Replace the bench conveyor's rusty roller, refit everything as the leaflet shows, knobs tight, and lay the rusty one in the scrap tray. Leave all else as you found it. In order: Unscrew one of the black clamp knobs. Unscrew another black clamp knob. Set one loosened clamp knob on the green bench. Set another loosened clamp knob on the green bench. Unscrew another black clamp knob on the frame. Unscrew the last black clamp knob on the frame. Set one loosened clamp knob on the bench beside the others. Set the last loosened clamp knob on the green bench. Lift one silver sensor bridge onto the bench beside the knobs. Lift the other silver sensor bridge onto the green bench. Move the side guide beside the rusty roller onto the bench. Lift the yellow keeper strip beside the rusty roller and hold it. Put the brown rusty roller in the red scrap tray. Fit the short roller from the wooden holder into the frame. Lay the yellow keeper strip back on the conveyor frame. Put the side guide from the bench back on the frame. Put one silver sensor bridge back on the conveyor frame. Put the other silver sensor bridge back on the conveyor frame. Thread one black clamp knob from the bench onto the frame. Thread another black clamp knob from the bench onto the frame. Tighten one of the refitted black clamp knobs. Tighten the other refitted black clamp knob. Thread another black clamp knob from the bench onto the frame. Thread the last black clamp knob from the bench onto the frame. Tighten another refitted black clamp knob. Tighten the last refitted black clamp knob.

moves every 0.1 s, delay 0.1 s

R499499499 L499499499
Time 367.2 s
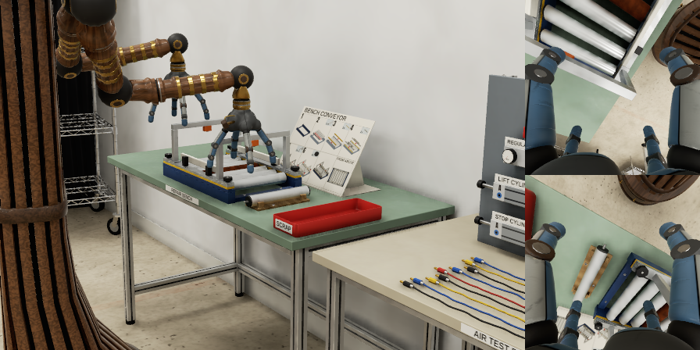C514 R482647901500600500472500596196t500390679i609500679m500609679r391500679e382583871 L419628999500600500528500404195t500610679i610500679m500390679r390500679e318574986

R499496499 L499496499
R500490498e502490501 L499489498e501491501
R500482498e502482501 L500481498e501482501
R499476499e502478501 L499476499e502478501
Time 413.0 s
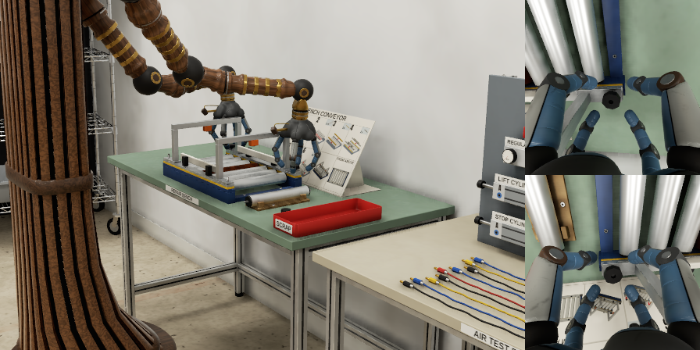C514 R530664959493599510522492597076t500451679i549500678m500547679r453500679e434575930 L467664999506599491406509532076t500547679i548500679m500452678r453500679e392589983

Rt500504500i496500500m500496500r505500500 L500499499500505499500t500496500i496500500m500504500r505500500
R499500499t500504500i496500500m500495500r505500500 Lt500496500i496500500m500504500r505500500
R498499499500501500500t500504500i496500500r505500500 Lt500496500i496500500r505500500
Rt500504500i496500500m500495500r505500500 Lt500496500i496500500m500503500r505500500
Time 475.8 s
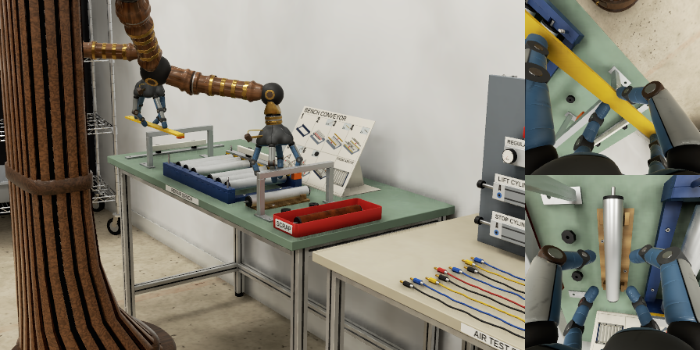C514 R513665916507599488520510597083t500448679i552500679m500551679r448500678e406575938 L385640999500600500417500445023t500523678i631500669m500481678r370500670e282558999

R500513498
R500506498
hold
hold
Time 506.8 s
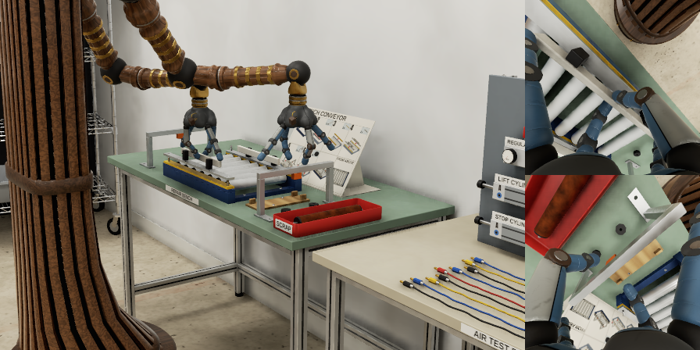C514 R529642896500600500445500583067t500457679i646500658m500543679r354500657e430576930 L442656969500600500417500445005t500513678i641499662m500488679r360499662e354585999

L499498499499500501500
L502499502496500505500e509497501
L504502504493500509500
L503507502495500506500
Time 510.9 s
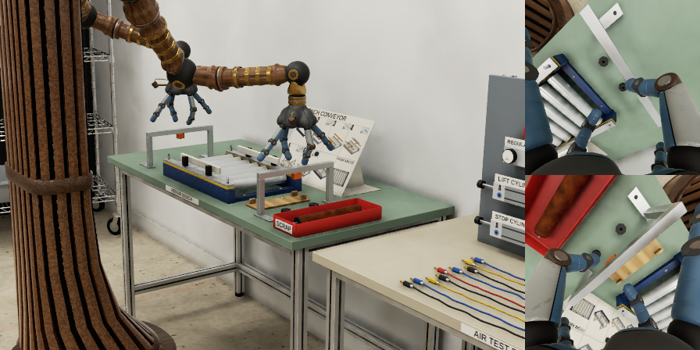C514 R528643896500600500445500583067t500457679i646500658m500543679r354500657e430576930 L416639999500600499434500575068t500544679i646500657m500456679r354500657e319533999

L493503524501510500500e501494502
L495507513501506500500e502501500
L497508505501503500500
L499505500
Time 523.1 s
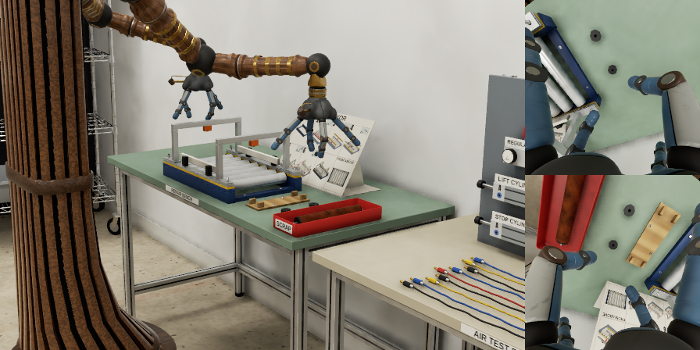C514 R545637900500600500476500597080t500450679i645500658m500550678r354500658e446565932 L433637999500600500420500559080t500550679i643500660m500450679r355500658e333532999

R500500499
hold
R501500499
R501500499
R500500499
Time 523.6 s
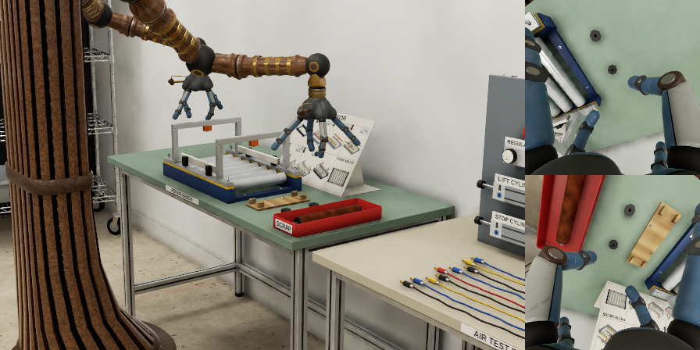C514 R545637900500600500476500597080t500450679i645500658m500550678r354500658e446565932 L433637999500600500420500560080t500550679i643500660m500450679r355500658e333532999

hold
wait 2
Lt500503501i503500498m500497501r501500501
Lt500517504i494500504m500483504r509500507
Lt500539504i480500513m500461504r522500515
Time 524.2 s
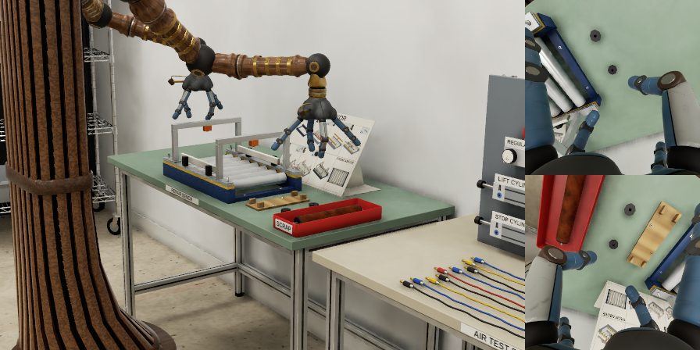C514 R545637900500600500476500597080t500450679i645500658m500550678r354500658e446565932 L433637999500600500420500560081t500550679i644500660m500450679r355500658e333532999

Lt500546501i470500518m500450500r531500519
Lt500541496i473500514m500456496r527500514
Lt500524495
Lt500512497
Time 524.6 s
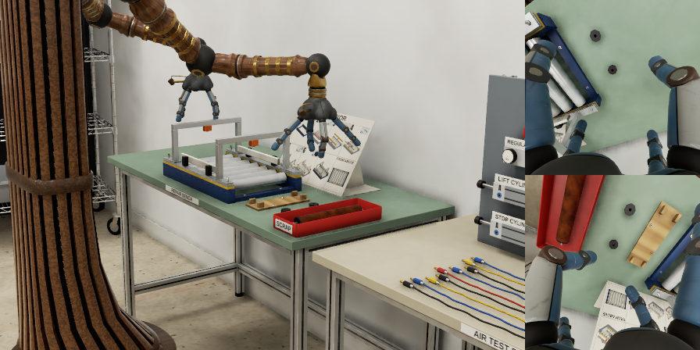C514 R545637900500600500476500597080t500450679i645500658m500550678r354500658e446565932 L433637999500600500420500560177t500598682i617500676m500401682r383500676e333532999

hold
hold
hold
Rt500497501i499500501m500503501r502500501
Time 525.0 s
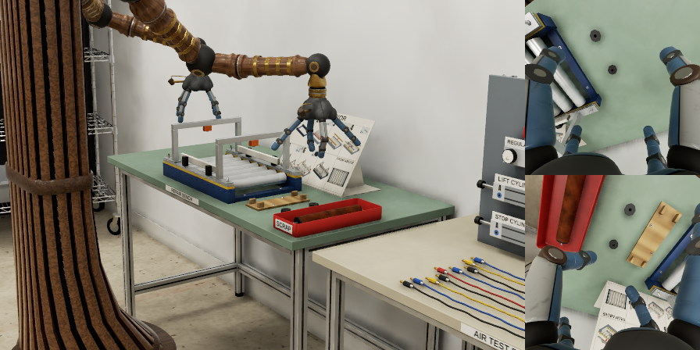C514 R545637900500600500476500597080t500450679i645500658m500550678r354500658e446565932 L433637999500600500420500560195t500610679i610500679m500390679r390500679e333532999

Rt500483505i491500508m500517505r510500508
Rt500466505i478500515m500539505r522500515
Rt500452501i469500519m500549501r530500518
Rt500456495i472500514m500544495r527500514
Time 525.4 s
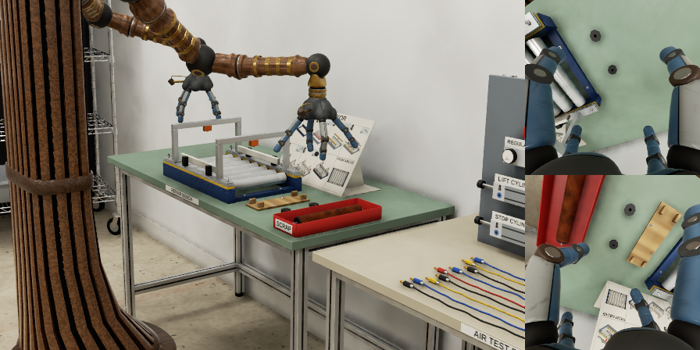C514 R545637900500600500476500597130t500425684i632500669m500575684r368500668e446565932 L433637999500600500420500560195t500610679i610500679m500390679r390500679e333532999

Rt500474495
Rt500489497
hold
hold
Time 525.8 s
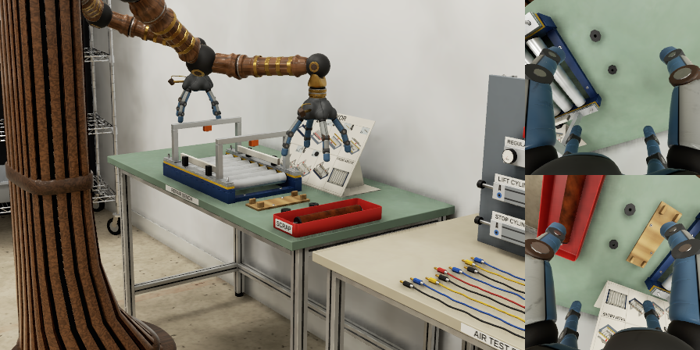C514 R545637900500600500476500597196t500390679i610500679m500609679r390500679e446565932 L433637999500600500420500560195t500610679i610500679m500390679r390500679e333532999

hold
R500509498501504501500t500510500i494500500m500494500r506500500 L500509498499496500500t500494499i494500500m500505499r506500500
R500519498501507501500t500512500i488500500m500488500r512500500e506499497 L499518499498493499500t500488499i488500500m500511499r512500500
R500523499501507501500t500511499i488500500m500487500r512500500e506500497 L500521499499493499500t500489499i488500500m500511499r512500500
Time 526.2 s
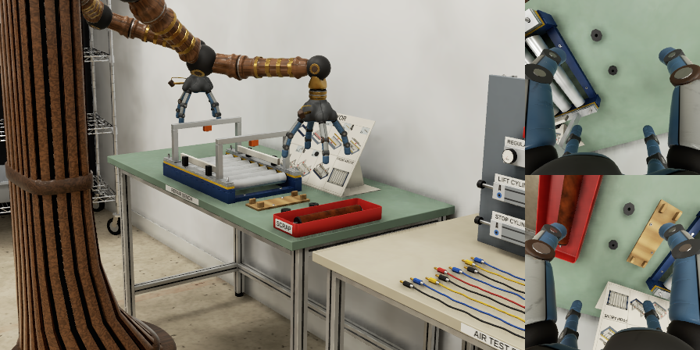C514 R545640900499600501480499598191t500396680i606500679m500606679r394500679e446565932 L433640999500600498417501556193t500607679i606500679m500394679r394500679e334534999

R500521499502507501500t500507500i488500500m500488500r511500500e506501495 L500520499499493499500t500491500i488500500m500511500r512500500
R499521498502507501500t500505500i488500500m500488500r512500500e506502494 L499521498498493499500t500494500i488500500m500512500r512500500
R499521498502507501500t500505500i488500500m500488500r512500500 L499521499499493499500t500494500i488500500m500512500r512500500
R499521499502507501500t500505500i488500500m500488500r512500500 L499521499499493499500t500494500i488500500m500512500r512500500
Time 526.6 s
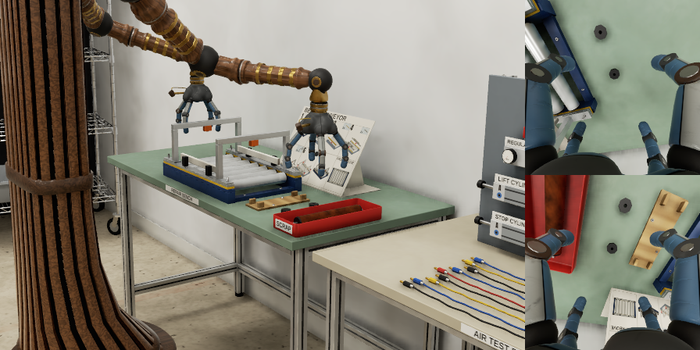C514 R545651900497600504493496600162t500407679i588500679m500588679r411500679e449566929 L433651999502600496411504545163t500593679i589500679m500411679r411500679e334542999

R500522498502507501500t500507500i488500500m500488500r512500500 L500520499499493499500t500493500i488500500m500512500r512500500
R500521498501507501500t500508500i488500500m500488500r512500500 L500520499498492499500t500492500i488500500m500512500r512500500e506514493
R500521498501507501500t500509500i488500500m500488500r512500500 L499521499498492499500t500491500i488500500m500512500r512500500e505513493
R499522499502507501500t500509500i488500500m500488500r512500500 L499521499499493499500t500491500i488500500m500512500r512500500e506514493
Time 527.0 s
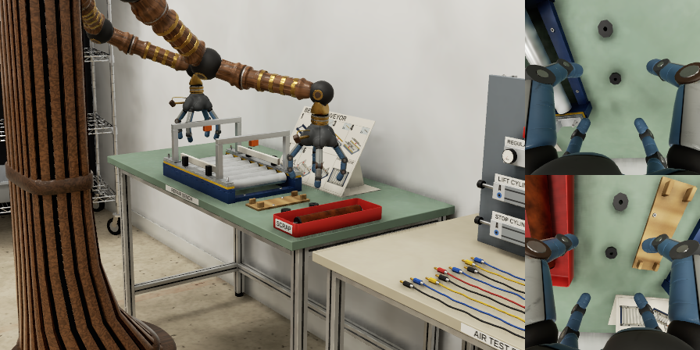C514 R545661900495600506504494600138t500416679i574500679m500574679r425500679e451568926 L433661999504600493406506534139t500584679i574500679m500425679r425500679e335549999

R499522498502507501500t500509500i488500500m500488500r512500500 L500520499499493499500t500491500i488500500m500512500r512500500e506514492
R500521498502507502500t500510500i488500500m500488500r512500500 L499520499499493499500t500490500i488500500m500512500r512500500e507514492
R500520498501507502500t500510500i488500500m500488500r512500500 L499520499498493499500t500490500i488500500m500512500r512500500
R499517498501507501500t500511500i488500500m500488500r512500500 L500517498498494499500t500489500i488500500m500512500r512500500
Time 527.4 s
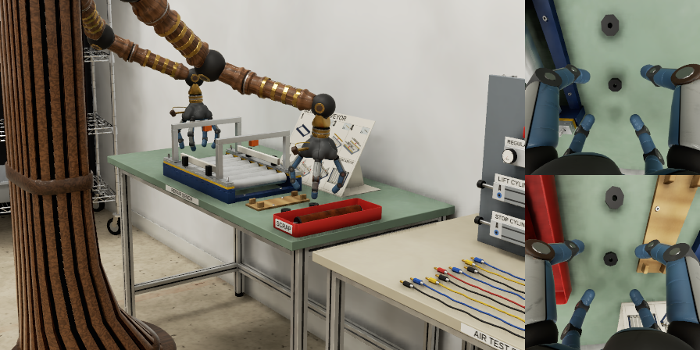C514 R545670900493599509514492599116t500426679i562500679m500562679r438500679e454569923 L433670999506599491403508525116t500573679i562500679m500437679r438500679e336553999

R499513499501505500500t500512500i488500500m500488500r512500500 L499513499499495499500t500488500i488500500m500512500r512500500
R500507499t500512500i489500500m500489500r511500500 L499507499t500488500i489500500m500512500r511500500
Rt500512500i495500500m500495500r505500500 Lt500488500i495500500m500505500r505500500
Rt500513500i496500500m500496500r504500500 Lt500488500i496500500m500505500r504500500
